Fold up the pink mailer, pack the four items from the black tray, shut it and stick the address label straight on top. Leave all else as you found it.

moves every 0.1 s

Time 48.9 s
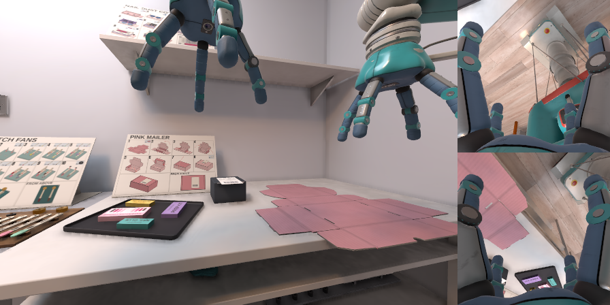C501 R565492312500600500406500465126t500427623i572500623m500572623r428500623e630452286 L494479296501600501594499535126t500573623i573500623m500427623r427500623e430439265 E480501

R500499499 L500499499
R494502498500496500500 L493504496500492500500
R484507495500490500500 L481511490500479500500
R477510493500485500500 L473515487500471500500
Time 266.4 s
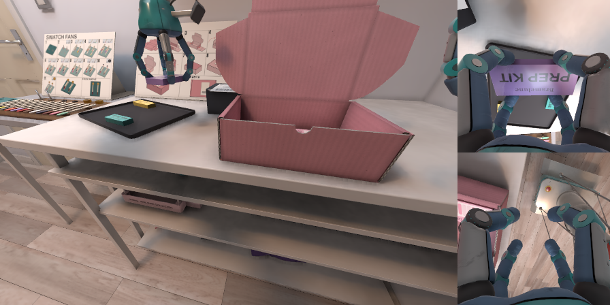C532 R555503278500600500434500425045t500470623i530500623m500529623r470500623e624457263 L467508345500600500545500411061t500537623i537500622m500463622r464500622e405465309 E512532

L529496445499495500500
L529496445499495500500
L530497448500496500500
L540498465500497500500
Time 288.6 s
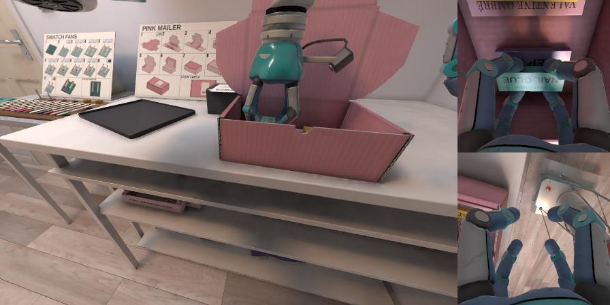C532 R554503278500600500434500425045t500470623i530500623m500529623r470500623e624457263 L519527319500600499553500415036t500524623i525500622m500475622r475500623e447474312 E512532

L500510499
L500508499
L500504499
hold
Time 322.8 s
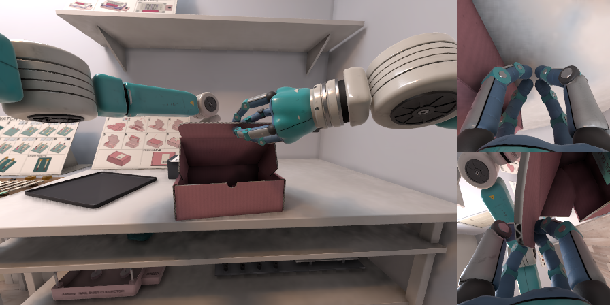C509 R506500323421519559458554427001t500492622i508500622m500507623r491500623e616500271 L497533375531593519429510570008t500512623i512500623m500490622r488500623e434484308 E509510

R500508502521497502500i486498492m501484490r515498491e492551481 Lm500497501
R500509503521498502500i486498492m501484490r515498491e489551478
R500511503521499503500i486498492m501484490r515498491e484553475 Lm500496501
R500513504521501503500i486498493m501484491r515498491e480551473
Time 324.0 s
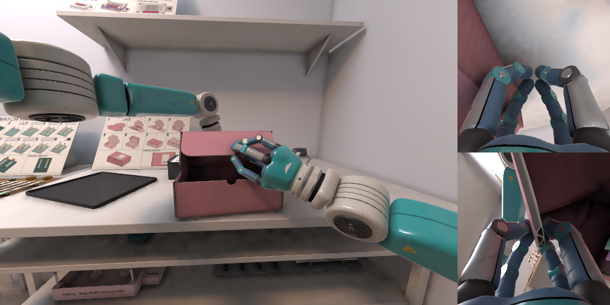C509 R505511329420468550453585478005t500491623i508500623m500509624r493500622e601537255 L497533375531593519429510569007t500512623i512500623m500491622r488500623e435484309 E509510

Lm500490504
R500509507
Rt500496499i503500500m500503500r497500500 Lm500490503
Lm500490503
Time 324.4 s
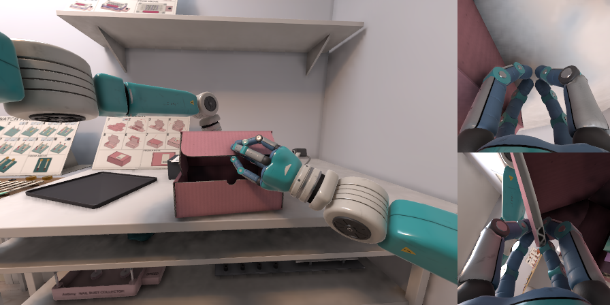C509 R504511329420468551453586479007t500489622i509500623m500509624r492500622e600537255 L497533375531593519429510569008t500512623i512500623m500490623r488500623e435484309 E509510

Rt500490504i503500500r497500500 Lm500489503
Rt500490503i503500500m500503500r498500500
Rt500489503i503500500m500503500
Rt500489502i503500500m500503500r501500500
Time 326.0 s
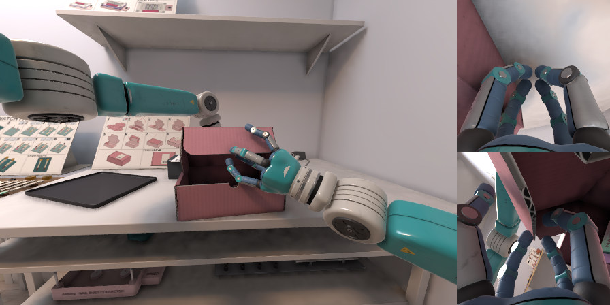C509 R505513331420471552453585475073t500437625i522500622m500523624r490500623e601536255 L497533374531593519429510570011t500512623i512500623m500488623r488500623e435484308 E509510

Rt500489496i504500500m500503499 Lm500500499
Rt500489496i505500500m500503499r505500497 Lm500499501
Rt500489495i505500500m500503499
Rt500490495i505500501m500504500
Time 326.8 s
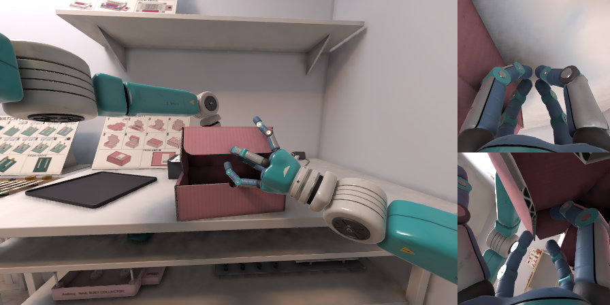C509 R504513331420471552453585475103t500415616i534500623m500532623r490500623e601536255 L497533374531593519429510570010t500512623i512500623m500488623r488500623e435484308 E509510

R500499502497500499500t500491494i506500500m500509500r508500495
R499497504491501499500i505500500m500507500r509500494
R499495505487502499500t500493495r510500494
R498494505486502498500
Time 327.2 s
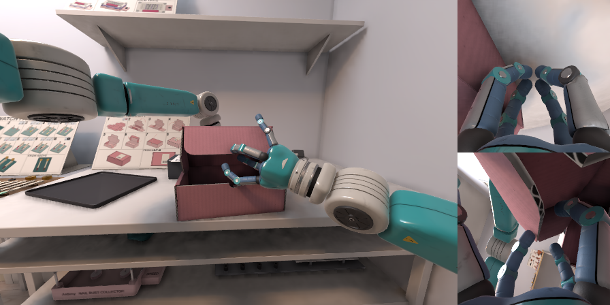C509 R504512332420479557454582465120t500406610i539500623m500539623r494500620e601535257 L497533374531593519429510570010t500512623i512500623m500488623r488500623e435484308 E509510

R498494506486501498500r507500497e498496505 Lm500499500
R498494506486501498500r504500499e495498505
R498495504484502498500r500500501e492501504
R499495503483505497500r496500503e488504502
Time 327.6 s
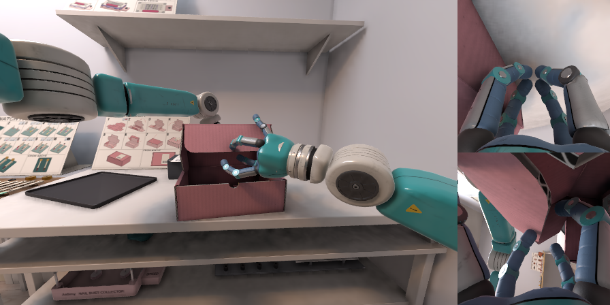C509 R503511334421495562455574449121t500405609i539500623m500539623r495500620e599534259 L497533374531593519429510570010t500512623i512500623m500489623r488500623e435484308 E509510

R499496502482506497500r492500505e485506503
R498496501482506497500r489500505e484503506
R498496501482506497500r490500503
R499497500482506496500t500498499r495500501
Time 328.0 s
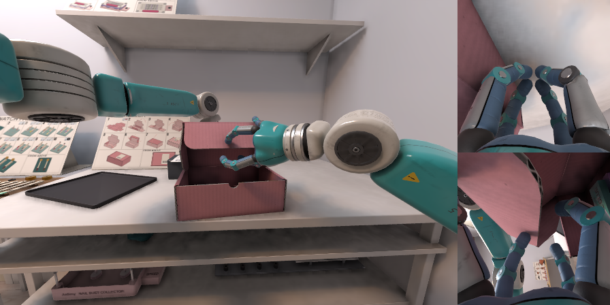C509 R503509335427515567454562436123t500403608i539500623m500539623r484500625e593535261 L497533375531593519429510570010t500512623i512500623m500489623r488500623e435484308 E509510

R499500499481507495500r503500497
R499502500480507495500r507500496
R500505500480507495500
R501508499480507495500t500500501
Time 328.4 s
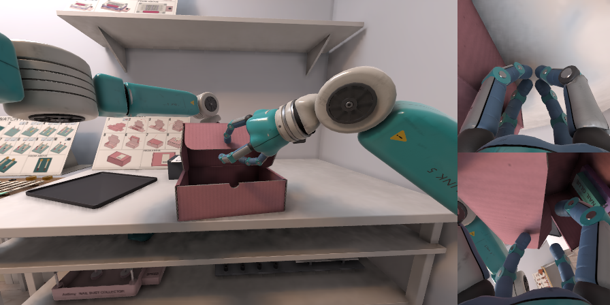C509 R503509333437537568452550428126t500399604i539500623m500539623r487500623e587532267 L497533375531593519429510570009t500512623i512500623m500489623r488500623e435484309 E509510

R501511499479506495500t500503503e491486515 Lm500498501
R501513499478506495500
R501517498479506495500
R501522498480505495500 Lm500495502
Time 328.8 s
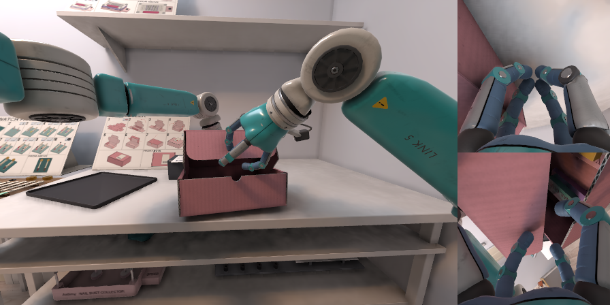C509 R504513331448558563448537423126t500398602i539500623m500539623r492500620e583526273 L497533375531593519429510570007t500512623i512500623m500492622r488500623e435484309 E509510

R500521500483502497500t500512511 Lm500493502
R500509501t500513512 Lm500494502
Rt500513511 Lm500495501
Rt500511509
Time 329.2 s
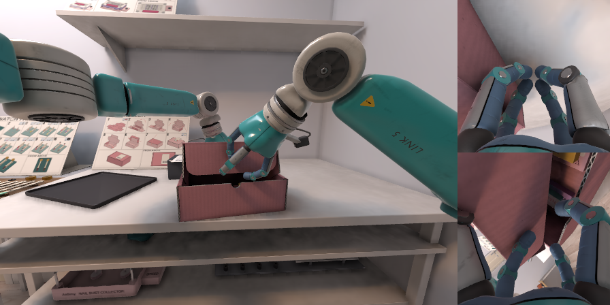C509 R504517330450565557448530420116t500410614i539500623m500539623r494500619e582525273 L497533375531593519429510570009t500512623i512500623m500489623r488500623e435484308 E509510

Rt500506504 Lm500495501
Rt500496497 Lm500494502
R499502501498500501500
R501506501495499500500t500487488
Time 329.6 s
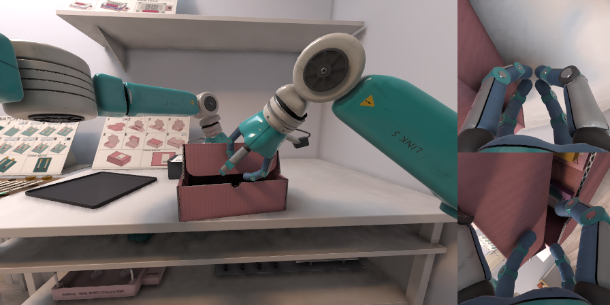C509 R504517330449566556448529419117t500409613i539500623m500539623r495500618e582525273 L497533375531593519429510570010t500512623i512500623m500489623r488500623e435484308 E509510

R503511501492498499500
R503514500492499499500
R502515498493500498500t500497497i502500500
R502516495491501498500i509500501
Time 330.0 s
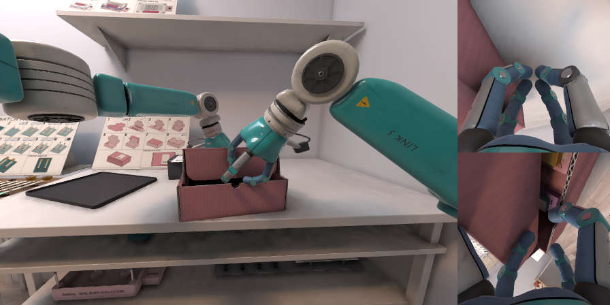C509 R505521329450573548451522416126t500399603i529500620m500539623r493500620e582525274 L497533375531593519429510570010t500512623i512500623m500488623r488500623e435484309 E509510

R501515494489501498500i517500502
R501512497
R500509500496501500500
Rt500512511i500500501
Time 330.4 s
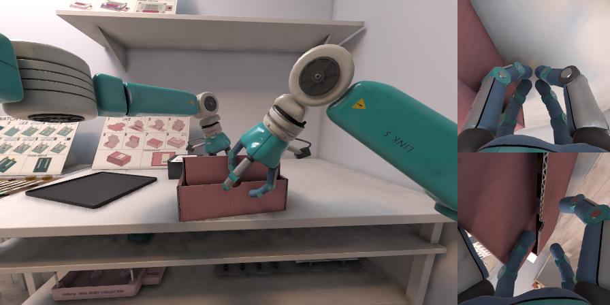C509 R505525327452577542451516414126t500397602i545500623m500539623r494500619e581525274 L497533375531593519429510570011t500512623i512500623m500488623r488500623e435484308 E509510

Rt500516515i495500500 Lm500496501
Rt500518515
R499504501496501500500t500518515
R499506501493501500500t500518514
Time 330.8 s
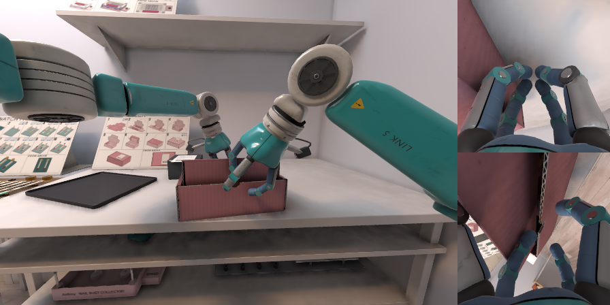C509 R506525327454578542451516414122t500404608i540500623m500539623r496500618e581524274 L497533375531593519429510570010t500512623i512500623m500488623r488500623e435484308 E509510

R499507500492500501500 Lm500496502
R499507501492500501500
R499507501493501501500
hold
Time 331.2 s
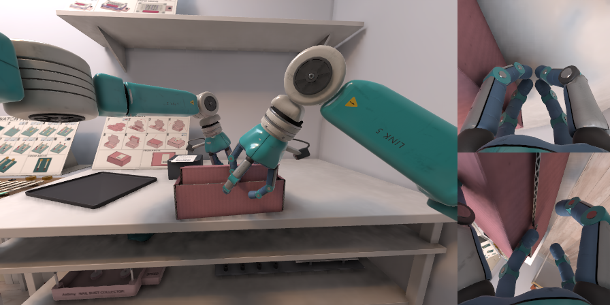C509 R506526326455580538452514414120t500406610i540500623m500539623r499500617e580524275 L497533375531593519429510570009t500512623i512500623m500489623r488500623e435484309 E509510

R500504502495501502500
hold
hold
L498487501m500494501
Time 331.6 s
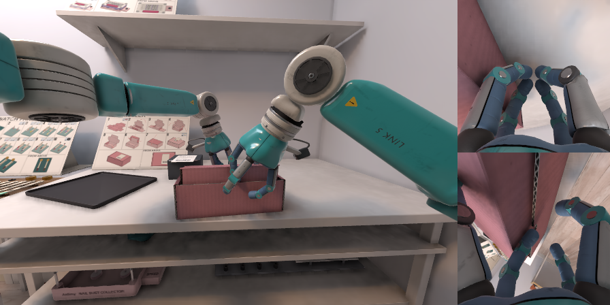C509 R506526326454581538452513413120t500406611i540500623m500539623r499500617e580524275 L497532375531593519429510570009t500512623i512500623m500489623r488500623e435484309 E509510

L496474504
R499503502 L495469500500500500500m500497500
Rt500489490 L496473491499499500500m500502499
Rt500489490 L498480479498497500500m500504499
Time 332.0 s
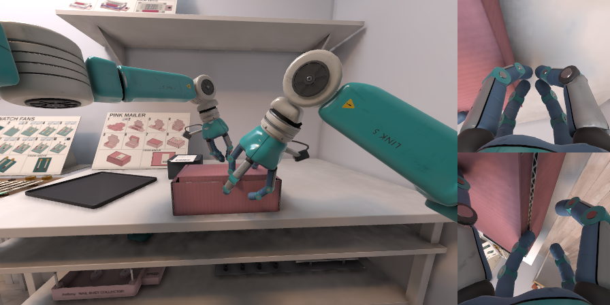C509 R506527327454581536451510413118t500408612i540500623m500539623r493500620e580524275 L495521373531593518429511569013t500512623i511500623m500486624r488500623e433479309 E509510

Rt500489490 L500485470497495500500
Rt500494495 L501488466497494500500
Rt500499500 L501489466497494500500
Rt500503503 L500493478
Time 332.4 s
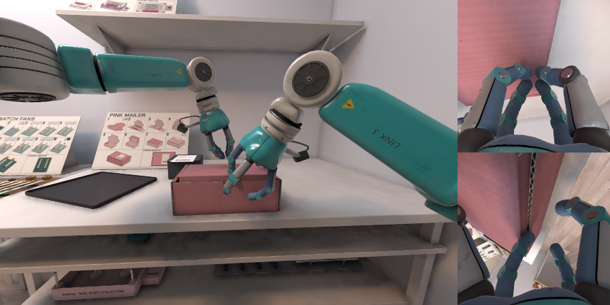C509 R506527327453581535451509413125t500400605i540500623m500539623r493500620e580524274 L496517361530594517423513563010t500512623i511500623m500488623r488500623e423476308 E509510

Rt500505504 L500497492498499500500
hold
Rt500501501
Rt500499500
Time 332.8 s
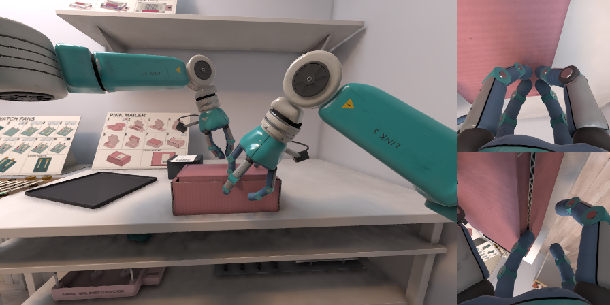C509 R506527327453581535451509413121t500405609i540500623m500539623r492500620e580524274 L496516359530594515423514562010t500512623i511500623m500488623r488500623e422476308 E509510

R500499499 L500498495
Rt500501500 L501496483499498500500
R499500499t500502501 L501496471498497500500
Rt500501500 L502499465
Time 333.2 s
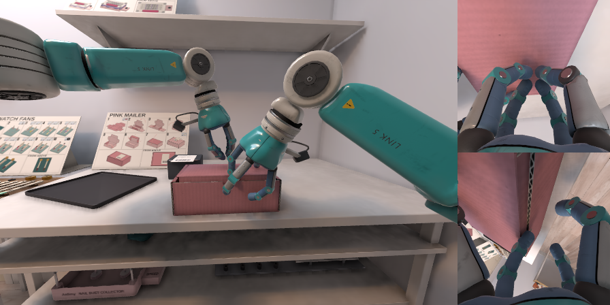C509 R506527327453581535451509414120t500406610i540500623m500539623r492500620e580524274 L497516350529594515421515560010t500512623i511500623m500488623r488500623e419476308 E509510

R501496496t500499499 L503503466
R507483488 L503507474
R515472485500501499500 L502509482
R525473495500504497500 L501510488
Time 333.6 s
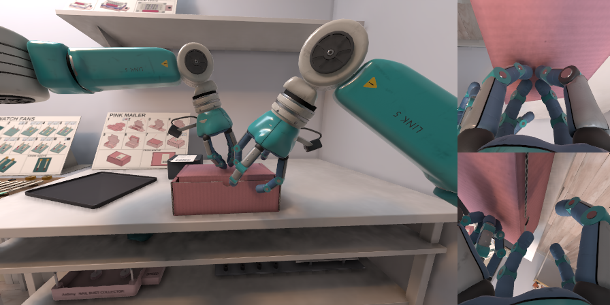C509 R510520323455582536450509414121t500405609i540500623m500539623r491500621e582522275 L498519340529594515421515560010t500512623i511500623m500488623r488500623e416477307 E509510

R531478507499506495500e520478509 L500510494
R533481512498507494500e528468511 L500510497
R534481514498507493500e529465509 L501509497
R534481514499507493500e526466507 L500506497i502500501
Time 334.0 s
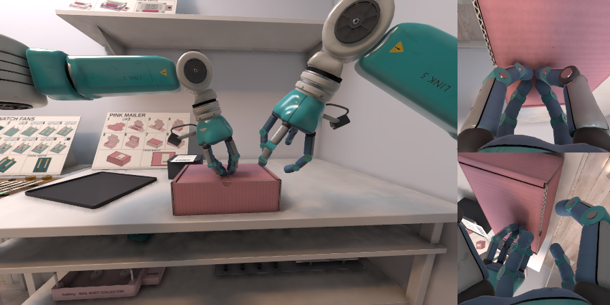C509 R525512329466586538442513420121t500405609i540500623m500539623r491500621e592511279 L498523339529594515421515560010t500511623i510500623m500488623r488500623e415480307 E509510

R534481514499507493500e524467504 L500502498i502500501
R535481514499507494500e521467503 Li503500501
R530483512499507494500e520469501 L500500499t500501501
R517490506e512481500
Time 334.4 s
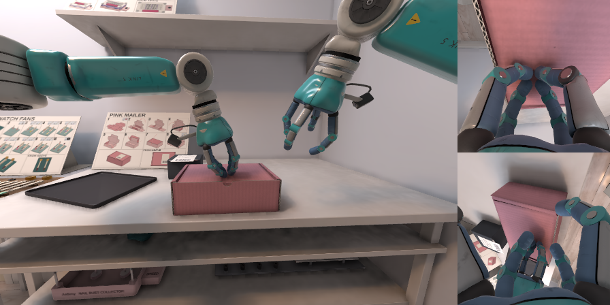C509 R539505334478589540435517426121t500405609i540500623m500539623r491500621e601496281 L498523339529594515421515560009t500511623i511500623m500488623r488500623e415480307 E509510

R505496501 Li503500501
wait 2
Lt500502500
hold
Li503500501
R499499499
Lt500501501
Li503500502
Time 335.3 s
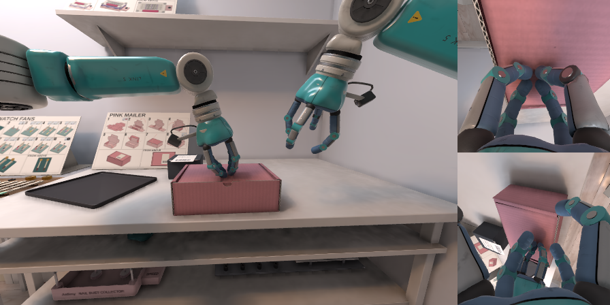C509 R539505335478589540435517426121t500405609i540500623m500539623r491500621e602495281 L498524339529594515421515560010t500512623i511500623m500488623r488500623e415480307 E509510

hold
Rt500508506i498500500m500498500r497500502 Lt500504501i505500502m500498500r498500500
Rt500530514i490500500m500490500 L499491502503504500500t500513501i515500501m500489500r489500500
Rt500534513i488500500m500488500r498500502 L498480506507509500500t500522500i524500500m500484500r484500500
Rt500532507i488500500m500488500 L497479510513516499500t500515499i517500499
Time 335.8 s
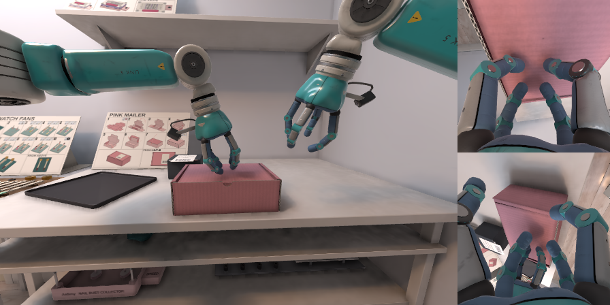C509 R539505335478589540435517426082t500435623i531500623m500530623r488500623e602495281 L498519341531593518427511568037t500528624i527500624m500478623r478500623e414478306 E509510

Rt500524502i488500500m500488500 L496488512517522498500t500505499i506500499
Rt500519500i488500500m500488500 L495496514519526498500i499500500
Rt500514500i487500500m500487500 L494498516520526498500t500498500m500498500
Rt500511500i491500500m500494500 L494498515520526498500
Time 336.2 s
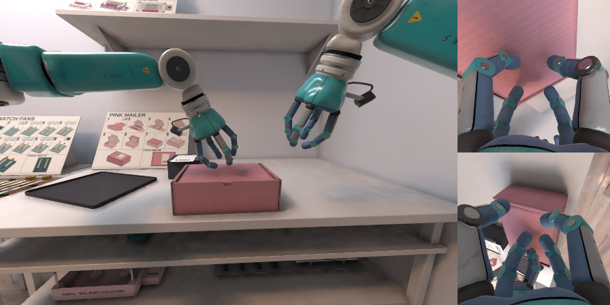C509 R539505335478589540435517426045t500459624i517500624m500517624r488500623e602495281 L496517348542586531457489590043t500529623i529500623m500472623r472500623e408479305 E509510

Rt500512500i494500500m500494500 L495497514520526498500
Rt500513500i496500500m500496500 L495498515519526499500
Rt500513500 L494498516519526499500
Rt500513499i498500499m500498499 L495497516520525499500
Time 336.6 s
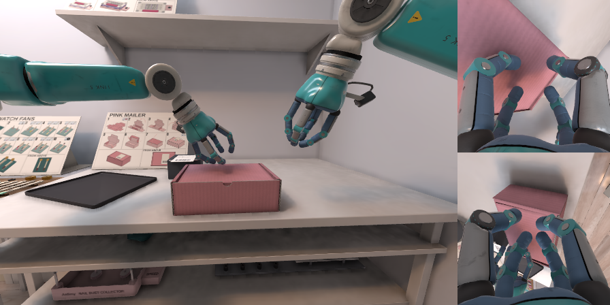C509 R539505335478589540435517426025t500475624i513500624m500513624r488500623e602495281 L494516355555575535493462592044t500529623i528500623m500472623r472500623e401482302 E509510

Rt500513499 L494497515522524499500
Rt500507499i497500499m500497499r502500499 L495496515524522501500
Rt500507496i486500493m500486493r514500493 L495494515526519503500
Rt500504500i501500500m500500501r499500500 L495493515528517503500
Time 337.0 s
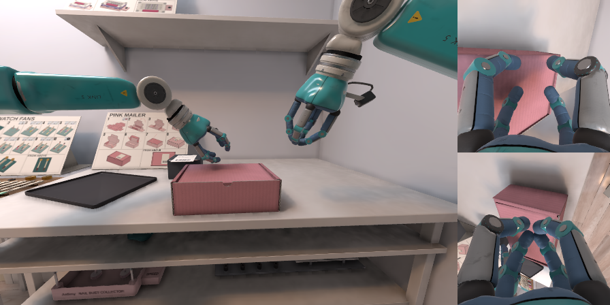C509 R539505335478589540435517426008t500486621i507500621m500507621r493500621e602495281 L492515362565564542521432571044t500528623i528500623m500472623r472500623e397485300 E509510

Rt500502501m500503501r497500501 L495492515529516503500e492502496
Ri505500502 L495493515529516503500
Rt500503498i494500497m500494496r506500497 L495493515528516503500
Rt500499501i501500501m500501501r499500501 L494494515528516504500
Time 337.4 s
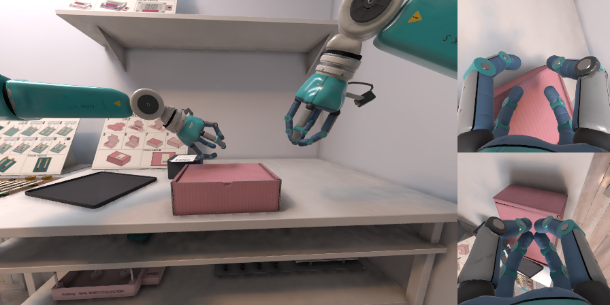C509 R539505335478589540435517426007t500488622i509500622m500508621r492500621e602495281 L489512369573548549537412530044t500528623i528500623m500472623r472500623e394487298 E509510

Rt500503499i495500498m500495498r504500498 L495492515528516504500
Rt500508496i489500493m500488493r511500493 L495492515528516503500
Rt500501501i503500501m500503501r497500501 L496492515527515503500e506527498
Rt500498502i505500502 L496495511521511503500e508531497
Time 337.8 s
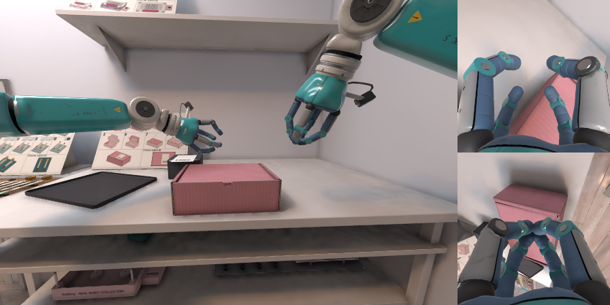C509 R539505335478589540435517426003t500491621i507500621m500508621r493500621e602495281 L488509375580535549544411491044t500528623i528500623m500472623r472500623e394494297 E509510

L498497504511506501500e506518499
L500498500e502506499
hold
hold
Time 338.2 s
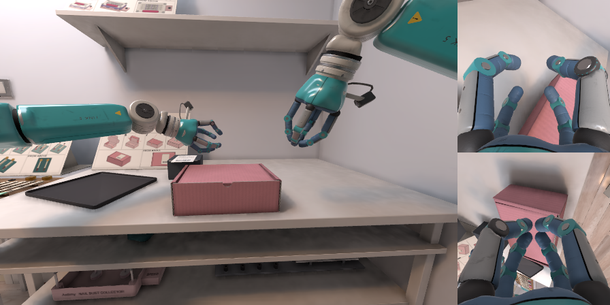C509 R539506335478589540435517426009t500489623i511500623m500512623r488500623e602495281 L487509376582531548545413480044t500528623i528500623m500472623r472500623e396499296 E509510

B500500505
B500500518
R499498499 L499498499 B500500536
R498498499 L497498499 B500501551
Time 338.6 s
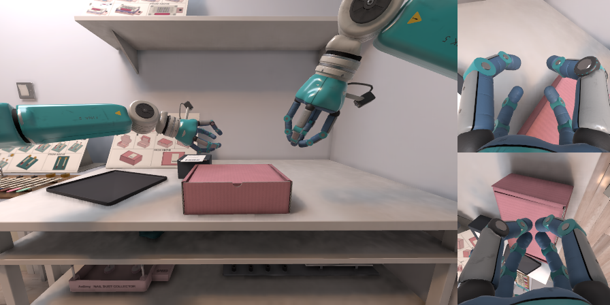C509 R539505335478589540435517426010t500489623i512500623m500512623r488500623e603495279 L487509376582531548545413480044t500528623i528500623m500472623r472500623e397499299 E509510

B500503558
B500505558
R500499500 B500507550
B500510535
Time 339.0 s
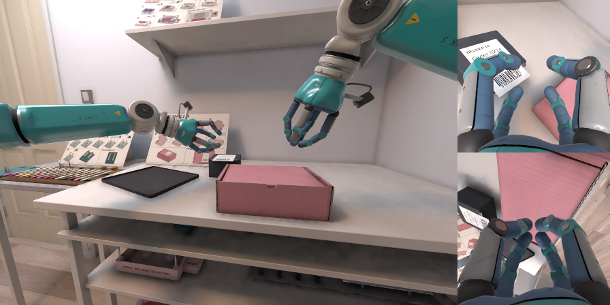C509 R538506335478589540435517426010t500489623i512500623m500512623r488500623e603495279 L487509376582531548545413480044t500528623i528500623m500472623r472500623e397499298 E509510

B500511517
L501498499
R501498497 L502497498
R501498498 L501498498
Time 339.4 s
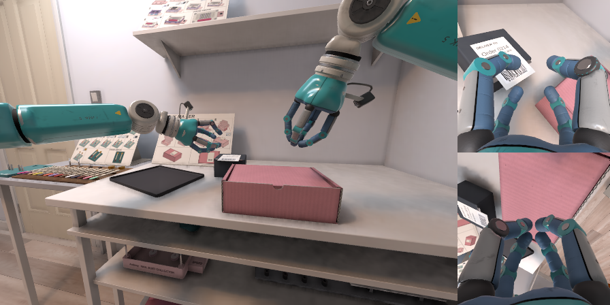C509 R539506335478589540435517426010t500489623i512500623m500512623r488500623e602495281 L487509376582531548545413480044t500528623i528500623m500472623r472500623e396499296 E509510

hold
hold
hold
L500514499 B500500500
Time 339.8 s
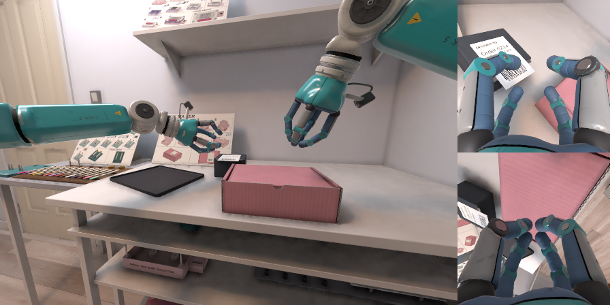C509 R539506335478589540435517426010t500489623i512500623m500512623r488500623e602495281 L487509376582531548545413480044t500528623i528500623m500472623r472500623e396499296 E509510

L500529499
L499537499
L500533499
L500520499
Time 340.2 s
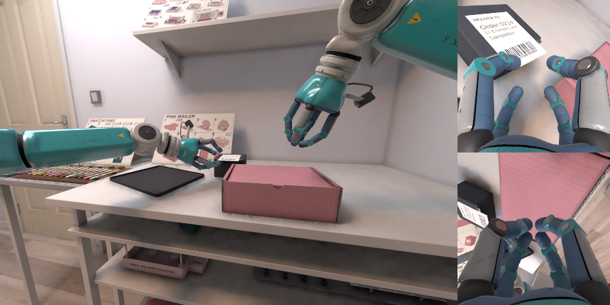C509 R539506335478589540435517426010t500489623i512500623m500512623r488500623e602495280 L487524376582531548545413480044t500528623i528500623m500472623r472500623e398507294 E509510

hold
hold
hold
hold
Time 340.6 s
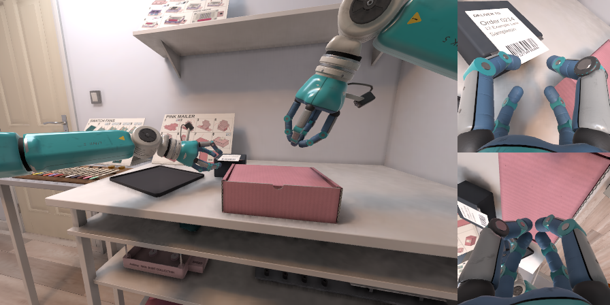C509 R539506335478589540435517426010t500489623i512500623m500512623r488500623e602495281 L487525376582531548545413480044t500528623i528500623m500472623r472500623e398509294 E509510

L506502504500499500500t500496500i496500500m500504500r504500500
L513505510500498500500i495500500m500505500r505500500
L517504512t500496500r504500500
L517501512t500494498i490500497m500510497r510500497
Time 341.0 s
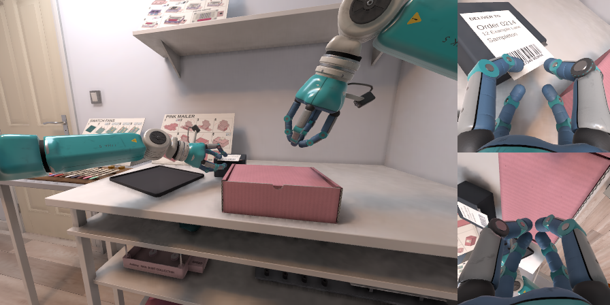C509 R539506335478589540435517426010t500489623i512500623m500512623r488500623e602495280 L492527381581531549545413481035t500524623i524500623m500476623r476500623e404509296 E509510

L517498511t500499500i499500500m500501500r501500500
L517498510
L511498506
hold
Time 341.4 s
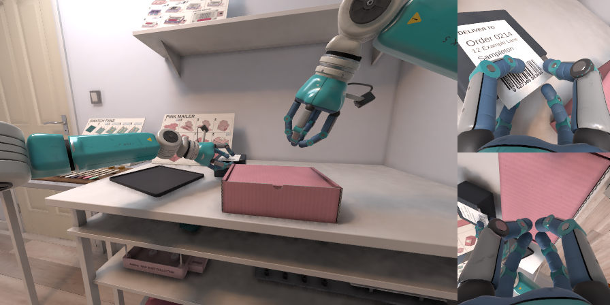C509 R539506335478589540435517426010t500489623i512500623m500512623r488500623e602495280 L498527384581531549545413481033t500523623i523500623m500477623r478500623e412509299 E509510

hold
hold
Lt500497500i496500500m500504500r504500500
Lt500496500i495500500r505500500
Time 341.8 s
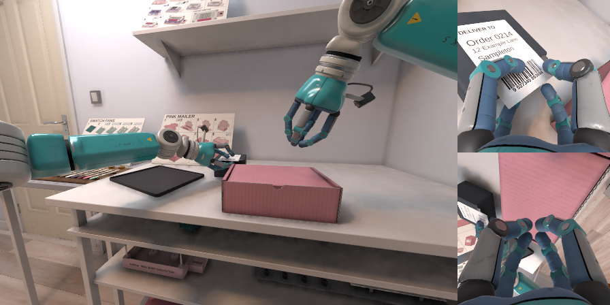C509 R539506335478589540435517426010t500489623i512500623m500512623r488500623e602495281 L498527384581531549545413481030t500522623i522500623m500479623r479500623e412509299 E509510

Lt500496500i495500500m500505500r505500500
Lt500496500i495500500m500505500r505500500
Lt500496500i495500500m500505500r505500500
Lt500496500i495500500m500505500r505500500
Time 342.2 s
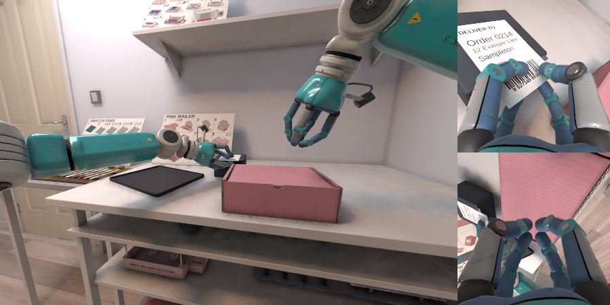C509 R539506335478589540435517426010t500489623i512500623m500512623r488500623e602495281 L498527384581531549545413481019t500517623i517500624m500484623r484500624e412509299 E509510

Lt500496500i494500499m500505500r501500499
Lt500496500i493500499m500505500r500500499
Lt500496500i493500499m500505500
Lt500496500i493500499m500505500
